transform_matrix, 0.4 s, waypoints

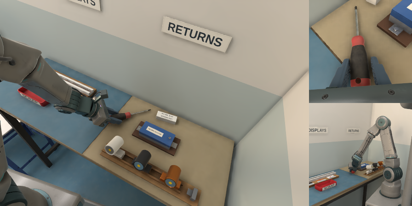R 468 -125 841, 46 -53 -71, -76 -65 -1, 38. Camera 65 -336 1433, 67 10 -73, 27 -96 12
matrix: 0.458 -0.762 0.459 0.468 -0.545 -0.648 -0.532 -0.125 0.702 -0.007 -0.712 0.841; gripper: 0.038

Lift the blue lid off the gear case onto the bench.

matrix: 0.398 -0.823 0.406 0.490 -0.586 -0.569 -0.577 -0.162 0.705 -0.008 -0.709 0.902; gripper: 0.074
